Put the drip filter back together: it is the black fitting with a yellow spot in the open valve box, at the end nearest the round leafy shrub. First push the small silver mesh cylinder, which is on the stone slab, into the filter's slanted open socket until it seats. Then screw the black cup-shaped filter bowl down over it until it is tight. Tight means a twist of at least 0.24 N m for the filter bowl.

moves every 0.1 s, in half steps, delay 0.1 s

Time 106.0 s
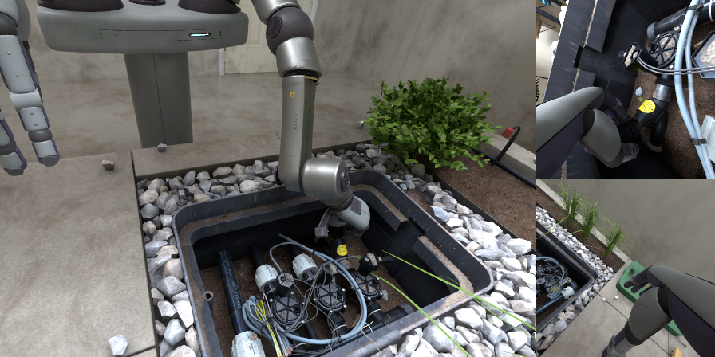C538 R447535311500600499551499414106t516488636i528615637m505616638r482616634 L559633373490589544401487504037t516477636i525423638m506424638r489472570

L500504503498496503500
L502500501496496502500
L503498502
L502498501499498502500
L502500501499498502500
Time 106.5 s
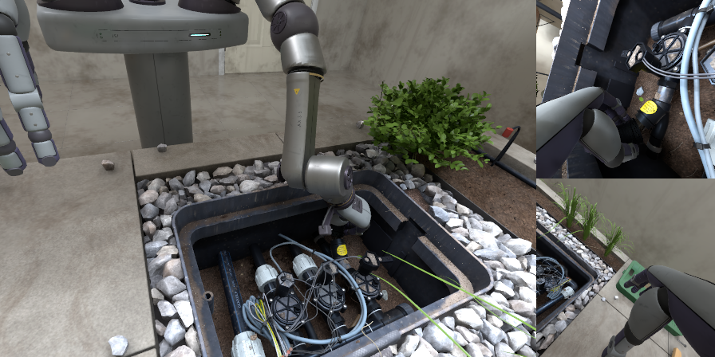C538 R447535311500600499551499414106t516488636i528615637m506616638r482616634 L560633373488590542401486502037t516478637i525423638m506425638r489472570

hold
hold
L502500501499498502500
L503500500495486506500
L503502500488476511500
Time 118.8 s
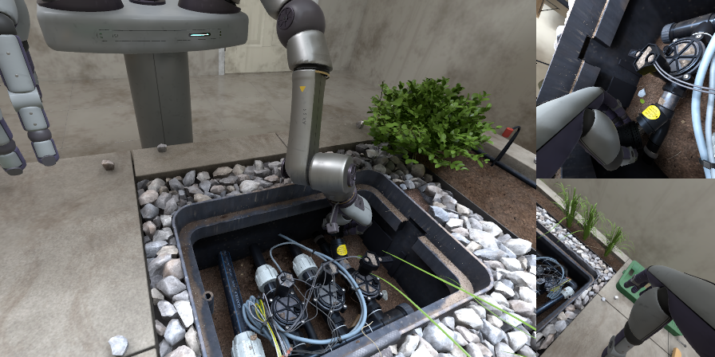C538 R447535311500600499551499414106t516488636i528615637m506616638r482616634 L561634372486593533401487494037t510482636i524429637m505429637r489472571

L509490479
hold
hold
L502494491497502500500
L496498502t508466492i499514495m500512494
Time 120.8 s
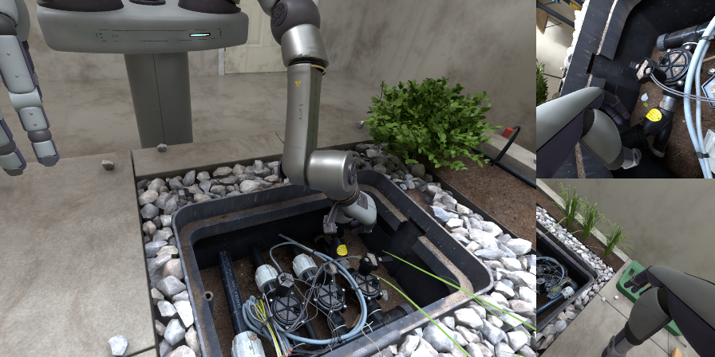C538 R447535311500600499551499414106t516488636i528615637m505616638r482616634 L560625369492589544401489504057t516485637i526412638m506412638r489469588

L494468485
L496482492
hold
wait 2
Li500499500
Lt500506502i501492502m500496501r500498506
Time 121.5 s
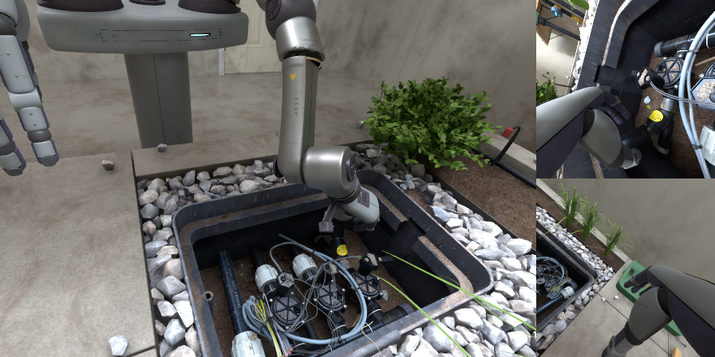C538 R447535311500600499551499414106t516488636i528615637m506616638r482616634 L559621367493588546401490505057t516485637i526412638m506412638r489470589

Lt500516501i501484502m500487501r499486525
Lt501523500i502477500m500478501r497457543
Lt501521497i502484498m500477499r494424538
Li501489498r494431520
Lt500506499r496456503
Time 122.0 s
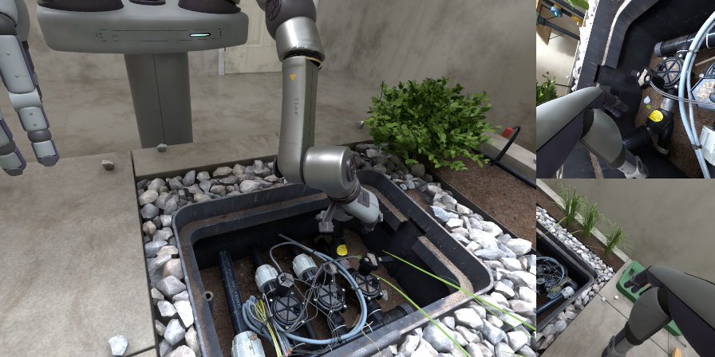C538 R447535311500600499551499414106t516488636i528615637m505616638r482616634 L559621367493588546401490505104t517509636i528389638m505389639r485414635

Lr498483498
hold
Lt500493501i500503500m500503500r500501499
Lt500488501i499508501m500508500r501508500
Lt500485501i499513500m500512500r501511500
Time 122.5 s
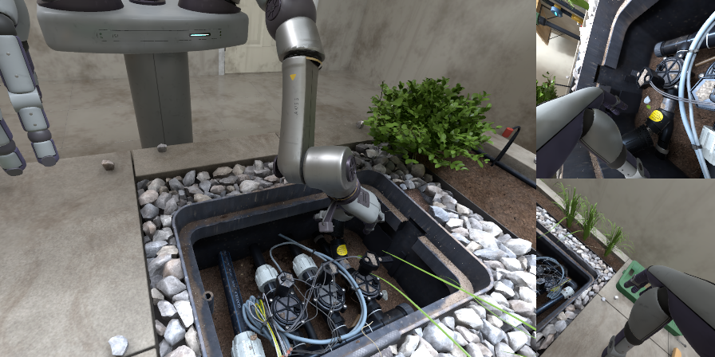C538 R447535311500600499551499414106t516488636i528615637m506616638r482616634 L559621367493588546401490505101t517506637i528389638m506388638r483388634

Lt500487500i499513500m500512500r501512500
Lt500488500i499511500m500512500r501511500
Lt500487500i499512500m500512500r501511500
Lt500492500i499512500m500512500r501512500
Lt500494500i500504500m500505500r501510500
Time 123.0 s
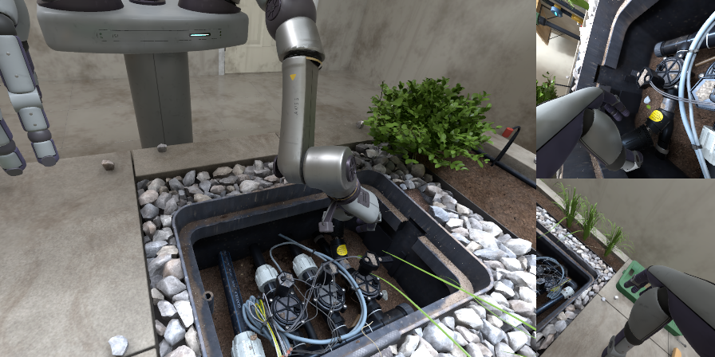C538 R447535311500600499551499414106t516488636i528615637m506616638r482616634 L559621367493588546401490505062t517487637i526409638m505407638r484406634

Li500504500m500505500r500505500
Lt500493500i500504500m500502500r500502500
Lt500501500i500501500
Lt500493499i500505499m500503499
Lt500502500i500499500m500502500
L500502503m500501500
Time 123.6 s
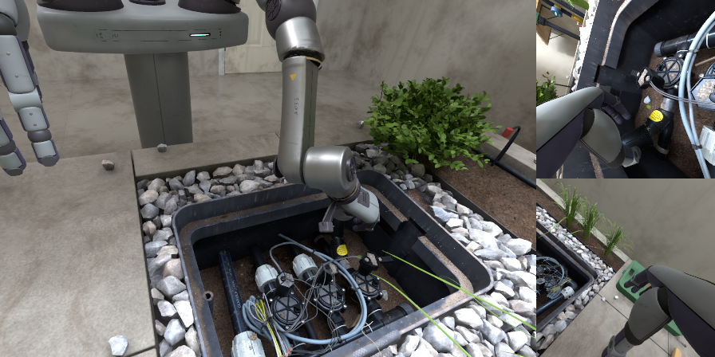C538 R447535311500600499551499414106t516488636i528615637m506616638r482616634 L559621367493588546401490505051t517481637i526415638m506412637r485412634

L502506507i500498500
L504508508t500502500
L502508510
L502506510
L504506508
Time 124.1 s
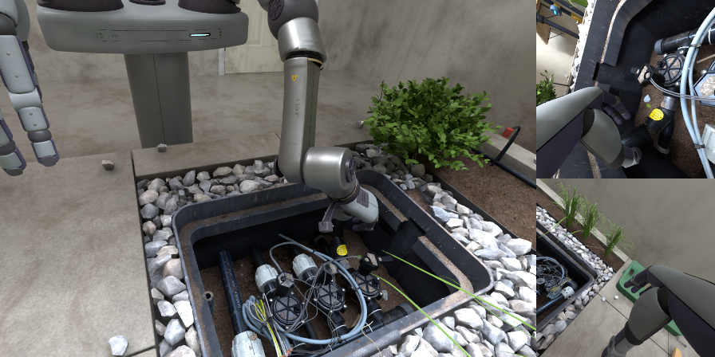C538 R447535311500600499551499414106t516488636i528615637m505616638r482616634 L560623369493588546401490505055t517484637i526413638m505413638r485412634

L502506507
L501508508
L501506508
L501506508
L504508508
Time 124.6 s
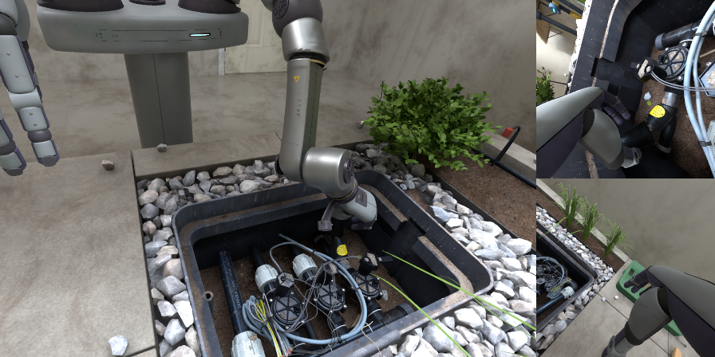C538 R447535311500600499551499414106t516488636i528615637m506616638r482616634 L560624371493589546401490505055t517484637i526413638m506413638r485412634

L502508510
L501508508
L501506508
L498508509
L498506509
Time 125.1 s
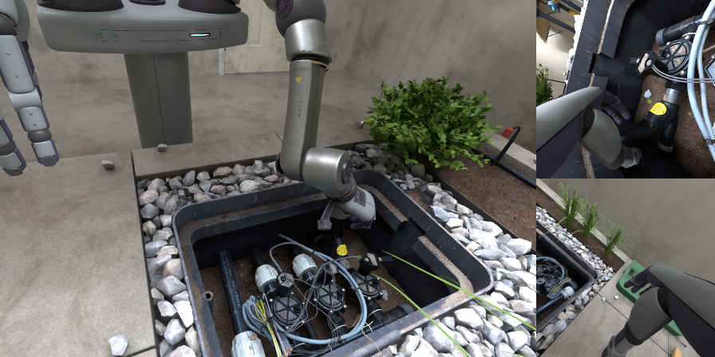C538 R447535311500600499551499414106t516488636i528615637m505616638r482616634 L560626373493588546401490505055t517484637i526413638m506413638r485412634

L498506509
L500506510
L499506507
L501504506
L499502504
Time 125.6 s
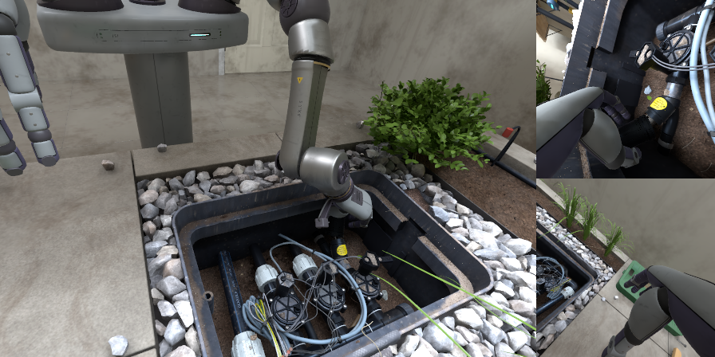C538 R447535311500600499551499414106t516488636i528615637m505616638r482616634 L560628376493589546401490505055t517484637i526413638m506413638r485412634

hold
L500500500
hold
Lt500499500r500501500
Lt500495500i500505500m500505500r500505500
hold
Lt500495500m500505500r500505500
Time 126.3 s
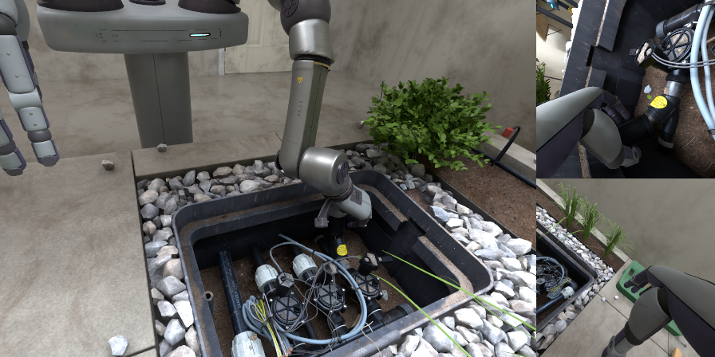C538 R447535311500600499551499414106t516488636i528615637m506616638r482616634 L560628376493589546401490505048t517481637i525416638m506416638r485415634

Lt500496500i500504500m500505500r500506500
Lt500496500i500504500m500505500r500506500
Lt500501500i500504500m500505500r501506500
Li500504500m500505500r501506500
Li500501500m500499500r501506500
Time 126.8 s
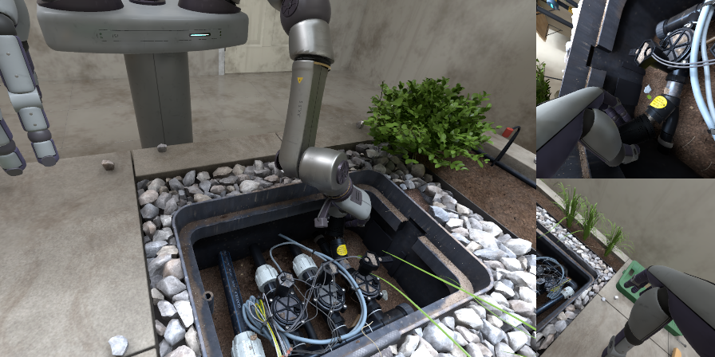C538 R447535311500600499551499414106t516488636i528615637m505616638r482616634 L560628376493589546401490505041t517479637i525421638m506422638r486423634

Lt501482497i499507499m500504499r500502500
Lt502467491i499516496m500508497
Lt504458485i498522493m500513495
Li498523493
Lt504460485i498524492m500515495r500502500
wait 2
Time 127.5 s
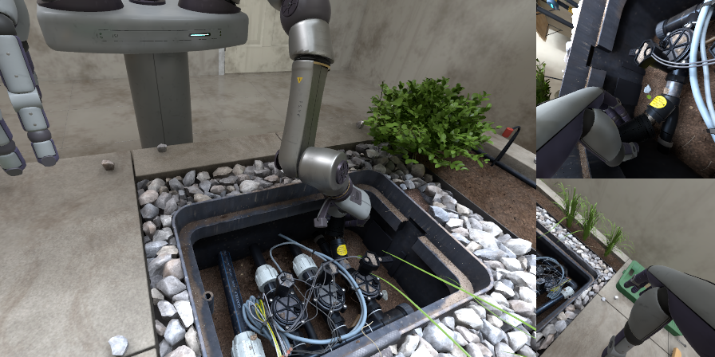C538 R447535311500600499551499414106t516488636i528615637m505616638r482616634 L560628376493589546401490505036t517476637i525423638m506423638r486428634

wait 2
L500500500
L497500500
L496500502
L494500501
L496502499
L495504496
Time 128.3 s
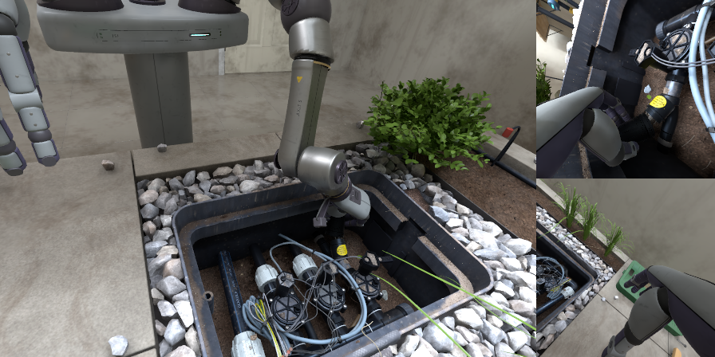C538 R447535311500600499551499414106t516488636i528615637m506616638r482616634 L559628376494589546401490505036t517474636i525422638m505422638r486428634

L495506496
L495508493
L495508493
L493510492
L495512491
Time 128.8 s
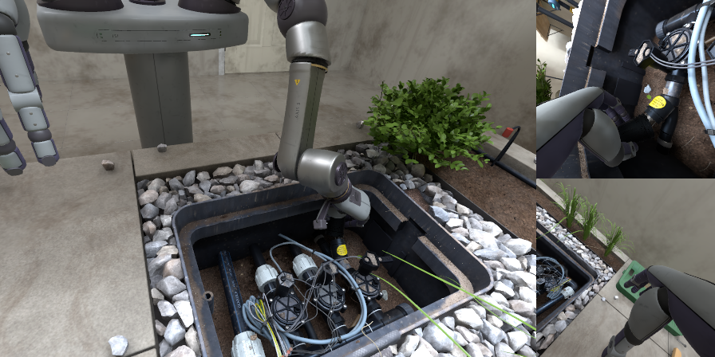C538 R447535311500600499551499414106t516488636i528615637m505616638r482616634 L559629376494588547401491504036t515475636i525422638m505422638r486428634

L493512489
L493514489
L494514488
L493516487
hold
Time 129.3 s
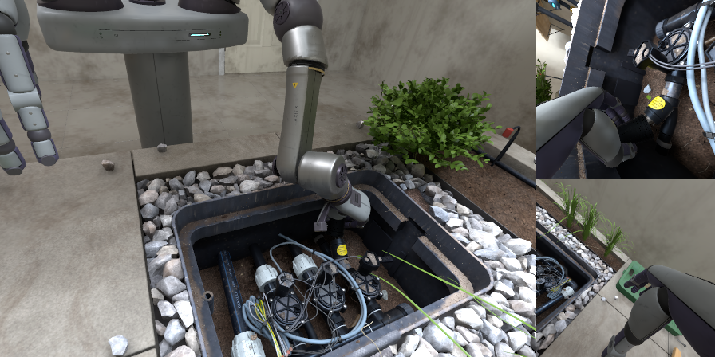C538 R447535311500600499551499414106t516488636i528615637m506616638r482616634 L560629375494588547400491503036t513475636i525423637m506422638r486428634

hold
L492516488t508460485i498523493m500514494r500505498
L490516487
L488516486
L490516484m500515495r500506498
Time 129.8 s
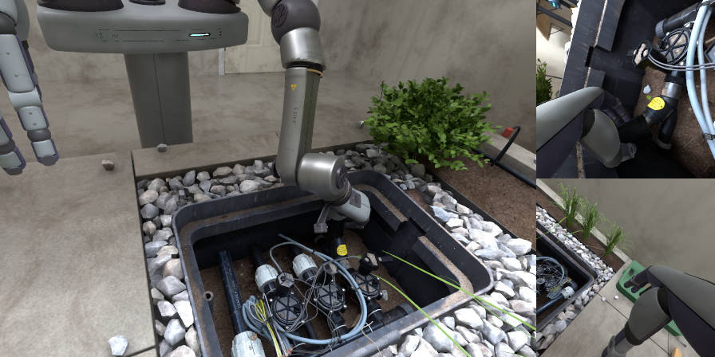C538 R447535311500600499551499414106t516488636i528615637m505616638r482616634 L559629375494588547400491503036t512475636i525423637m505422638r486427634

L488518483
hold
L487518482
hold
hold
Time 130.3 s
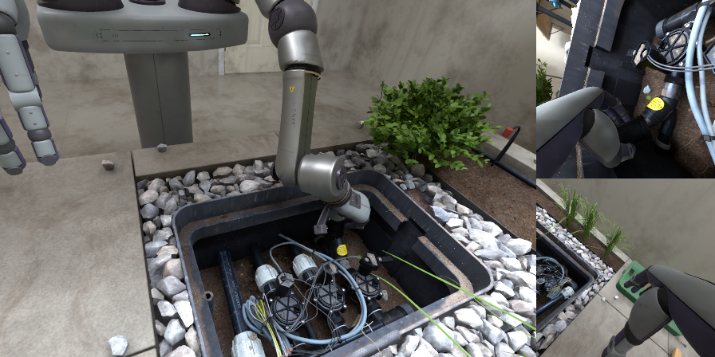C538 R447535311500600499551499414106t516488636i528615637m506616638r482616634 L559629375494588548400492502036t510475636i525423637m506422638r486426634

hold
L485516483495508503500
L485516483494510501500
L485518483496512499500
L487516484497512498500
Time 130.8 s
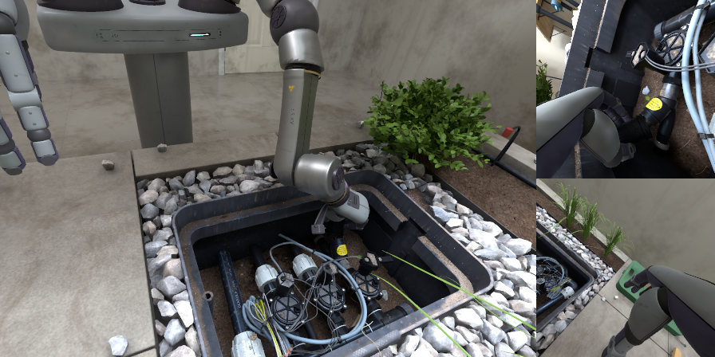C538 R446535311500600499551499414106t516488636i528615637m506616638r482616634 L559630374496588547400493505036t512475636i525422638m506422639r486426634

L490508484495512496500
L488506483497512498500
L488506483498512496500
L488506483498512496500
L490506484498512499500
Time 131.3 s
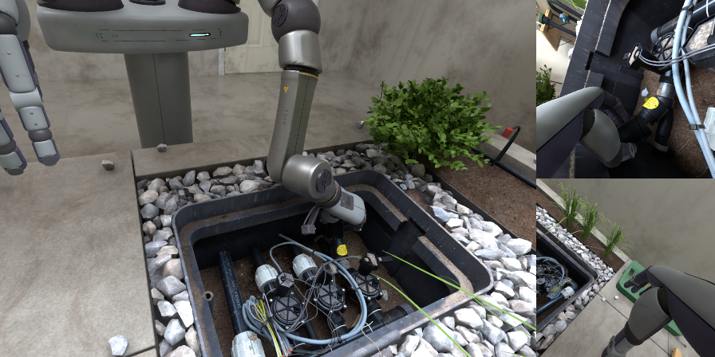C538 R447535311500600499551499414106t516488636i528615637m506616638r482616634 L558631374505589546401500511036t513475636i525422638m506422639r486426634

hold
hold
L494504488498504506500
L498502493498500509500
L500500497501498508500
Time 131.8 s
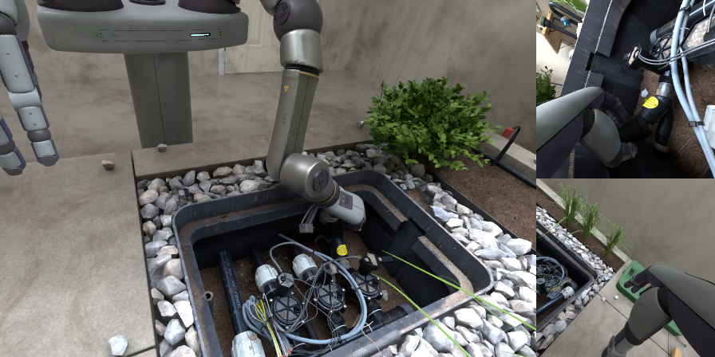C538 R446535311500600499551499414106t516488636i528615637m506616638r482616634 L559631374504589545401498511036t513475636i525422638m506422639r486426634

L502500501501498508500
hold
L499502502
R500500500
hold
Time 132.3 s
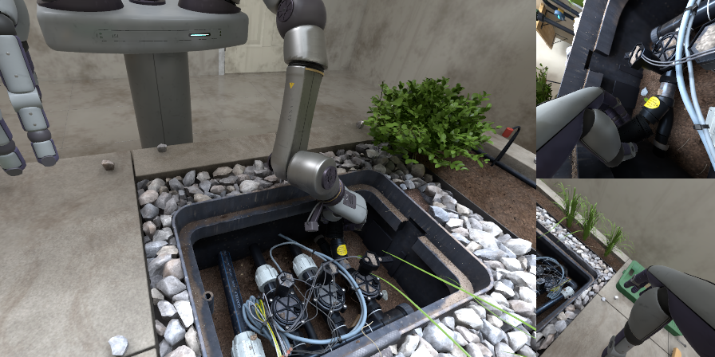C538 R447535311500600499551499414106t516488636i528615637m505616638r482616634 L559630374500589545401495510036t514475636i525422638m506422639r486427634

hold
R500500500 L502500501499496504500
L503498500494492508500
L504498501493490509500
L504498501491488508500t505460485r500504499
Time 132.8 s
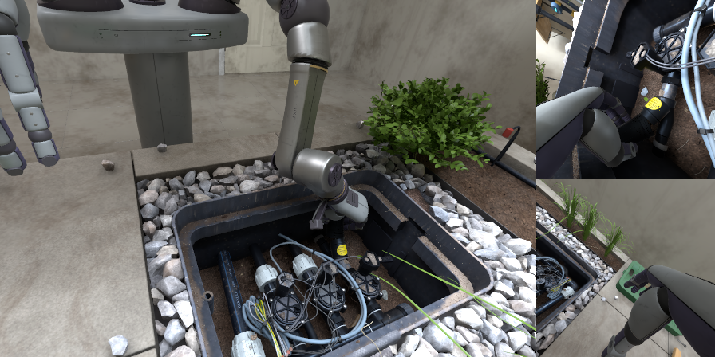C538 R447535311500600499551499414106t516488636i528615637m505616638r482616634 L559630375494591542401491505036t515475636i525422638m506423639r486428633

L504498501491486505500
L502500501491488505500
L500500503489488504500
L502500501488488503500
L502502501488490503500
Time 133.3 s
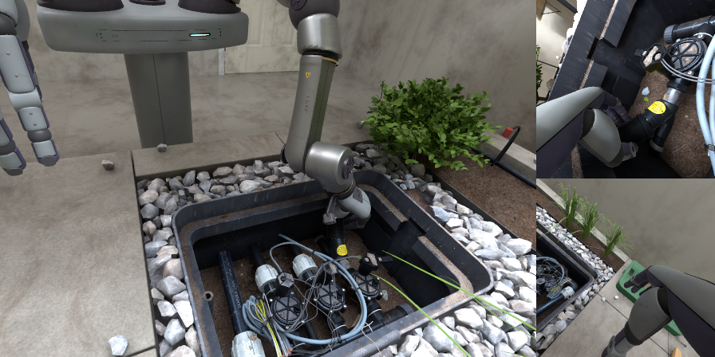C538 R447535311500600499551499414106t516488636i528615637m506616638r482616634 L559630374486594531401487495036t515475636i525422638m505422639r486428633

L499504502490490502500
L500502500494494501500
hold
hold
Lt504460485
hold
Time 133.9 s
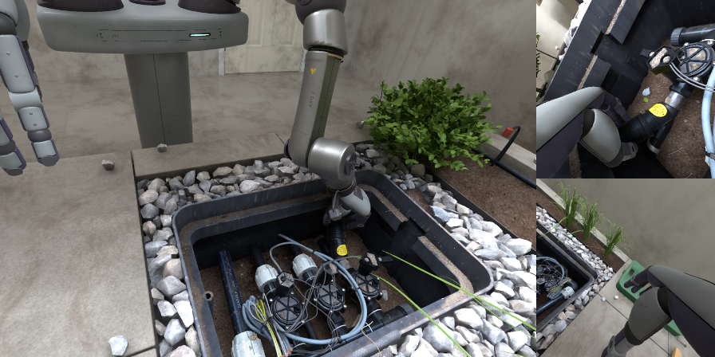C538 R447535311500600499551499414106t516488636i528615637m506616638r482616634 L559631375483595526402485491036t515475636i525422638m506422639r486428633

L500500500497498500500
L498502499
L500504497496498499500
L500504497496498499500
L498502496
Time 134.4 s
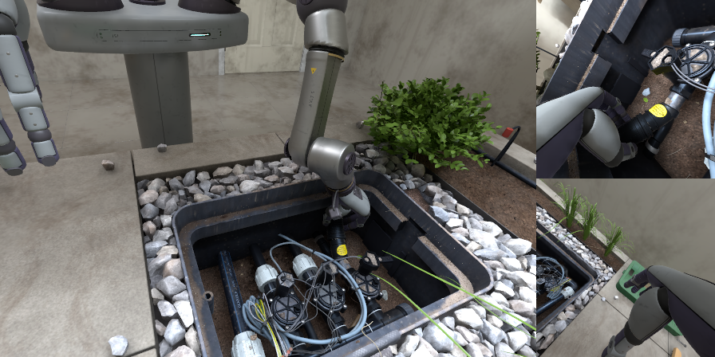C538 R447535311500600499551499414106t516488636i528615637m505616638r482616634 L559632374483596523402485489036t513475636i525422638m505422639r486427634

L499502494497500500500
L499502494
L501502493
L499502492498500499500
L500498500500500500500
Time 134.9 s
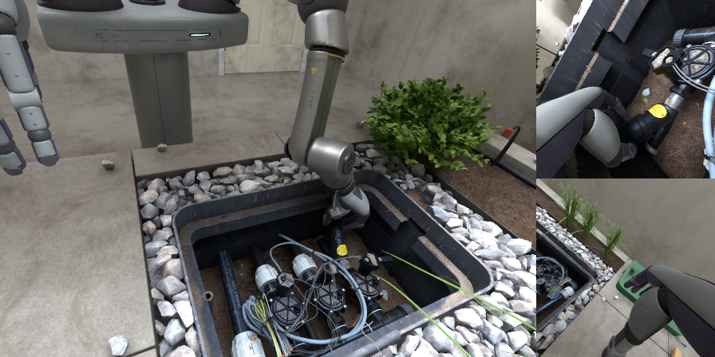C538 R447535311500600499551499414106t516488636i528615637m506616638r482616634 L559632374484596521402486488036t512475636i525422638m505422639r486426634

hold
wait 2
R500500500 L498500499
hold
L500498497503502500500
L502496497507502501500
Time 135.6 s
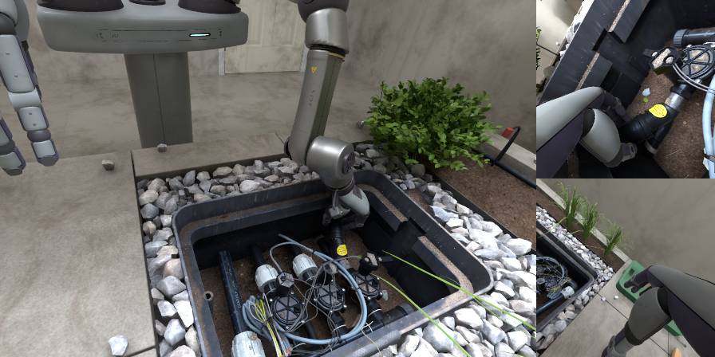C538 R446535311500600499551499414106t516488636i528615637m505616638r482616634 L559631374483596522402486489036t513475636i525422638m506422639r486427634

L502496497512502502500
L502496497510504503500
L501496496506504502500
L501498496504502501500
L501500496
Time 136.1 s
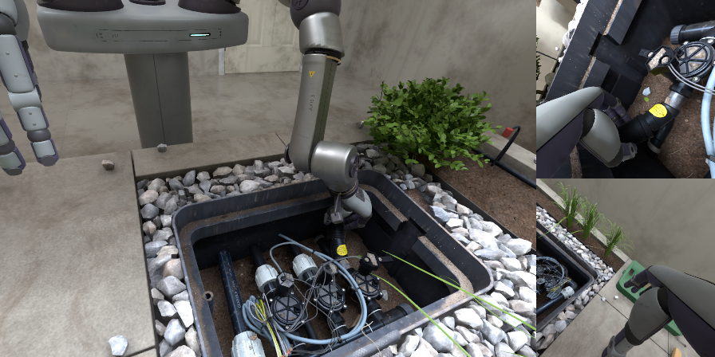C538 R446535311500600499551499414106t516488636i528615637m505616638r482616634 L560630374482594530402485490036t513475636i525422638m506422639r486427634

L501502496
hold
L498502496498500499500
L497504498496498499500
L497504498494498498500
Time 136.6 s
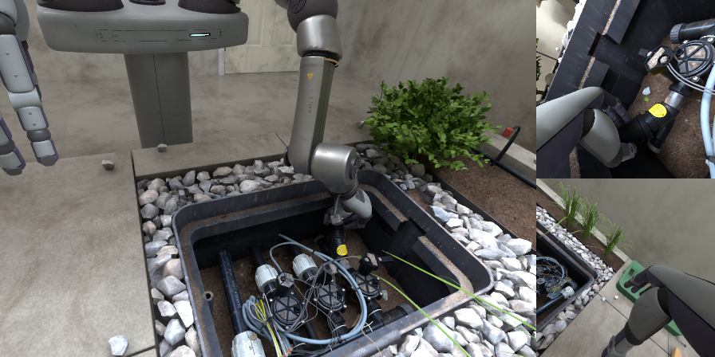C538 R446535311500600499551499414106t516488636i528615637m505616638r482616634 L559631374483594529402485489036t513475636i525422638m506422639r486427634

L497504498494498498500
L497506498494498498500
L498506496494498498500
L499504494496498499500
L500500500500500500500
